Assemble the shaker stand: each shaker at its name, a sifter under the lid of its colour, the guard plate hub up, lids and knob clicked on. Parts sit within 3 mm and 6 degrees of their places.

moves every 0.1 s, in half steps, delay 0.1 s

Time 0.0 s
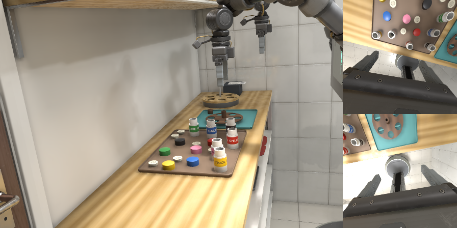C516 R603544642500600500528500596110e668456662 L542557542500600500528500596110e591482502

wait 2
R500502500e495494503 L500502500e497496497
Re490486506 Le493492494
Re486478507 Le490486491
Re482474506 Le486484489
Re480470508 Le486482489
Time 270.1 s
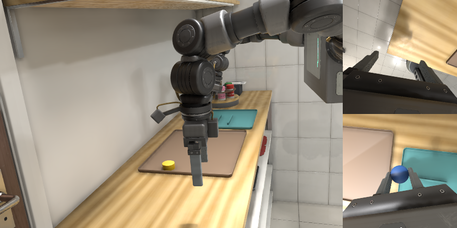C516 R532601627466594500499500600044e590520674 L510584422500600500519500598110e565496403

R527482615502514500500
R527484615500514500500e579494541
R527484613500514500500e580494537
R527482613500514500500e573494529
R527482613500514500500
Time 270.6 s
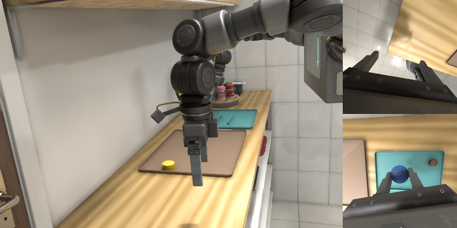C516 R539597657466594504512500599044e612519687 L510584422500600500519500598110e566496403

R527482613500514500500
R527484613502514500500
R527482613502514500500
R527482613502514500500
R527482613500514500500
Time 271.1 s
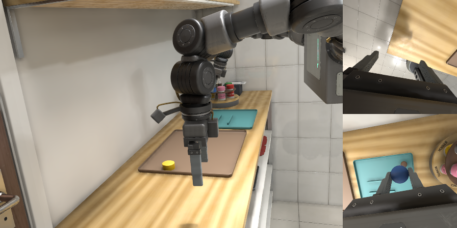C516 R546592686467594508523500597044e628520692 L510584422500600500519500598110e566497403

R527484613500514498500e528492504
R527482613502514500500
R527482613502514500500
R528482611502516500500
R527484613502516499500
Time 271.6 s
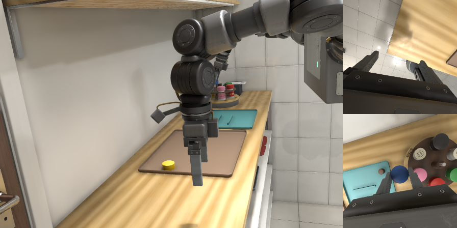C516 R553588715468594512535501594044e634520693 L510584422500600500519500598110e566496403

R525488613502514499500
R525492613500512500500
R525502606500512500500
R523514598502512499500e414496474
R518526582502510499500e402508471
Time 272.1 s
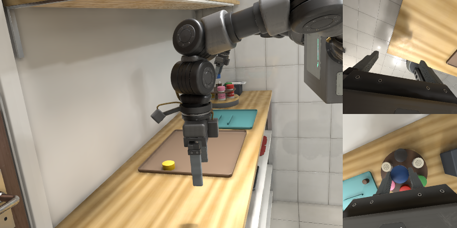C516 R560585743469594514546501589044e625518691 L510584422500600500519500598110e566496403

R512532564504508499500e405532466
R506530538e438540475
R500528516502502500500e474532490
R499518504
R500512500
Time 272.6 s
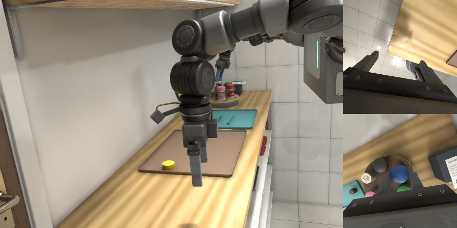C516 R563593757471594517551500586044e607524685 L510584422500600500519500598110e566496403

R500506500
R499504498
hold
R500502500
hold
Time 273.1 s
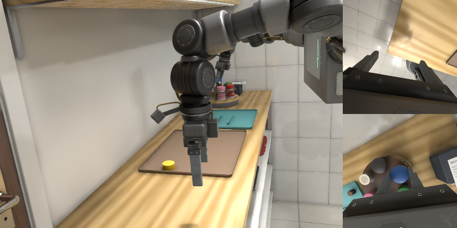C516 R563594757470594518551500586044e607525685 L510584422500600500519500598110e566496403

hold
hold
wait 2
R500502498
R500506498
R500508498
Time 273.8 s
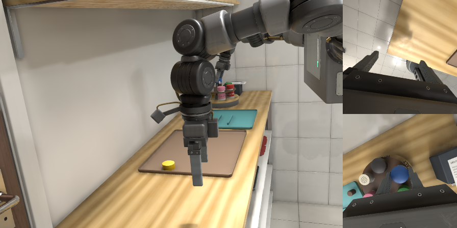C516 R563595757470594518551500586044e607526685 L510584422500600500519500598110e566496403

R500508500
R500508500
R500510500
R500510500
R500510500
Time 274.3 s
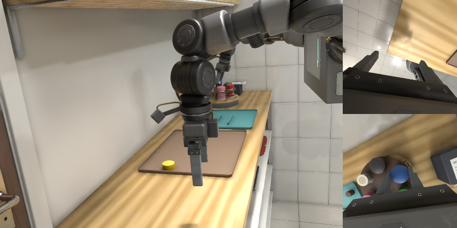C516 R563597757470594517551500586044e607527685 L510584422500600500519500598110e566496403

R500512500
R500514500
R500512500
hold
hold
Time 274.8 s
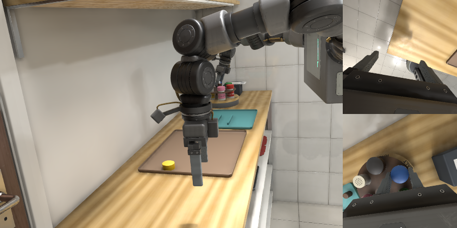C516 R563600757470594518551500586044e607529685 L510584422500600500519500598110e566496403

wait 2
R500508500
R500512500
R502514500
R502518500
hold
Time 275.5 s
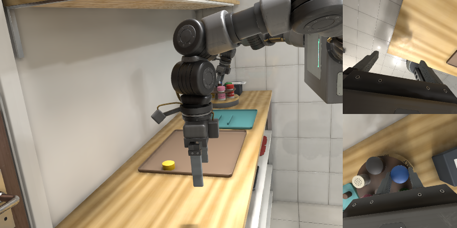C516 R563601757470594518551500586044e608529685 L510584421500600500519500598110e566496403

R500516500
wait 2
R500506500
R500498500
R500494500
R500490500
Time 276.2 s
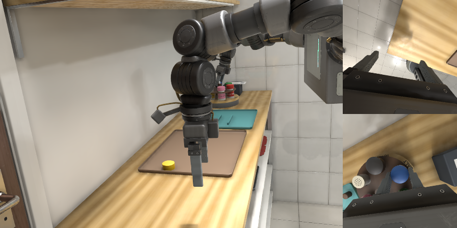C516 R563601757470594518551500586044e608529685 L510584422500600500519500598110e566497403

hold
hold
hold
hold
hold
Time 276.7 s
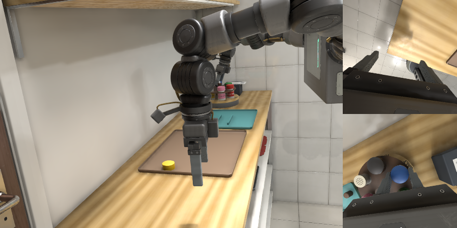C516 R563599757470594518551500586044e607528685 L510584422500600500519500598110e566496403

hold
hold
R502502499
R500506498
R500506500
R500502500500500500510
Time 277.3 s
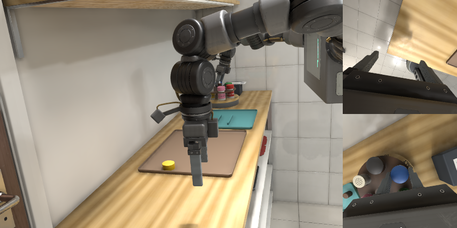C516 R563600757470594518551500586044e608529685 L510584422500600500519500598110e566496403

hold
hold
hold
hold
hold
R500490500
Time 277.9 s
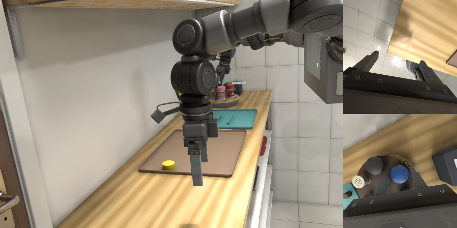C516 R563601757470594518551500586054e607529685 L510584422500600500519500598110e566496403

R500478500
R500468500
R500466498
R500474498
R500482500
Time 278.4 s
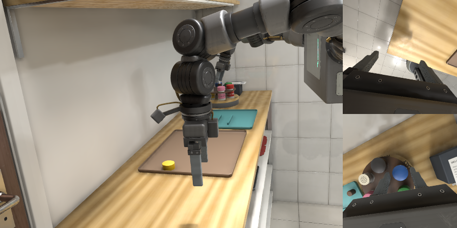C516 R563594757470594518551500586054e607526685 L510584422500600500519500598110e566496403

hold
hold
hold
B500500505
B500500519
R499498498 L500500498 B500500537
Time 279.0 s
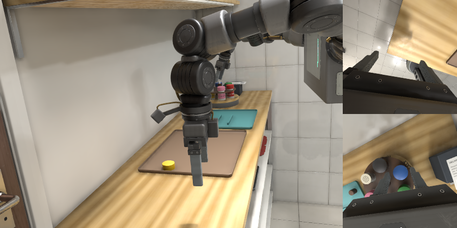C516 R563593757470594517551500586054e606524685 L511584421500600500518500598110e566496403

R495498495 L501502494 B500500547
R495496495 B500500545
B500500529
R503500503
R508504510 L500494508
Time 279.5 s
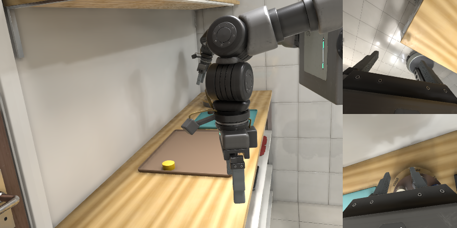C516 R532592741468594514538499592054e586525676 L527585402500600500505500600110e585497392

hold
hold
L499504496
L499504496
hold
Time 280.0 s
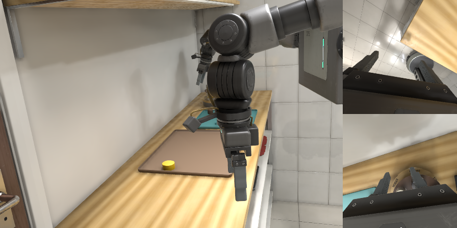C516 R533593742468594513539500592054e586524677 L527584403500600500505500600110e584496392

hold
R498500491500498500505
R496498474498498500500
R490498453498496500500e559484536
R489500440500494500500e588490547
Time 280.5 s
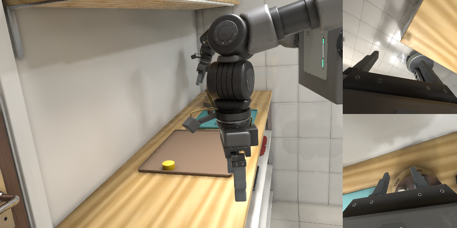C516 R532593740468594513538500593059e588523678 L527584403500600500505500600110e584496392

R487500433502492500500e581496541
R484506416500490500500
R477510396498486500500
R474510383498486500500
R473510379498486500500
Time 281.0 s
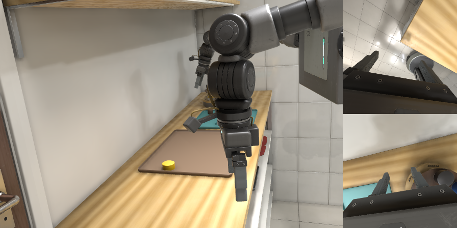C516 R528594721468594511531500595059e605523686 L527584403500600500505500600110e584496392

R476512382498486501500
R476512382498486501500
R476514382498486500500e481498492
R474512381498486500500
R474512381498486500500
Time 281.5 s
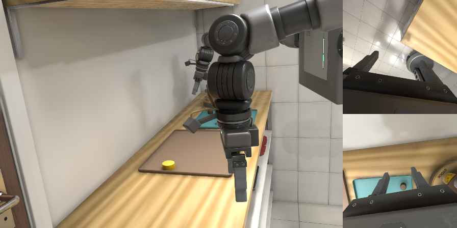C516 R522597690466594507519500598059e605524687 L527584403500600500505500600110e584496392

R476512382500486500500
R476512382500486500500
R475512385498486500500
R474512383498486500500e440498468 Le500498500
R474510383500486500500
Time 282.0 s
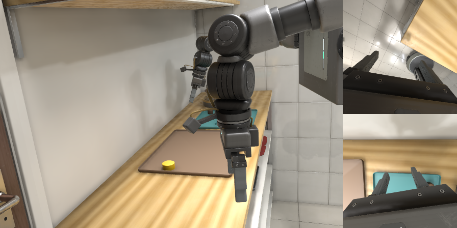C516 R515600660466594503507500600059e594525682 L527584403500600500505500600110e584497392

R476510382500486500500
R476510382498486500500
R476510384498488500500
R475510385500488500500e432502439
R475510385500486500500e432502437
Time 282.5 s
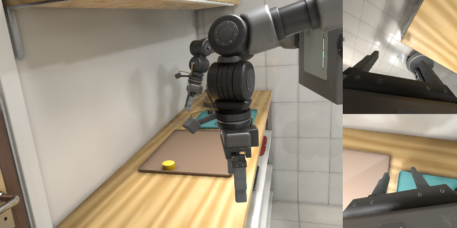C516 R509602630466594498495500600059e577526670 L527584403500600500505500600110e584496392

R476510384500486500500e434502431
R478512384500486500500e437504428
R476512384500486500500
R476510384500486500500
R475510385500488500500
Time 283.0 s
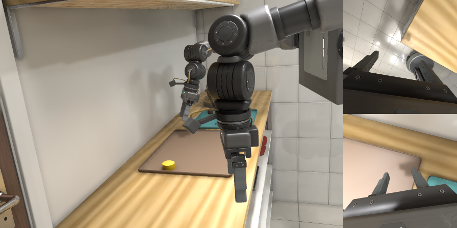C516 R502605600467594494483500599059e561527651 L527584403500600500505500600110e584496392

R476510384500488500500
R476510384500486502500e458504406
R477508386500486502500e464500406
R478510384500486500500
R476510384498488500500
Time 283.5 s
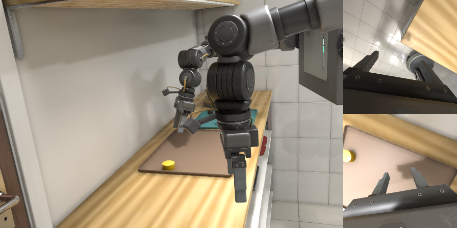C516 R496608570467594491472500596059e549529627 L527584403500600500505500600110e584497392

R475510385500488502500
R475510385500486502500
R478510384500486500500
R478510390500488500500
R480510401500490502500
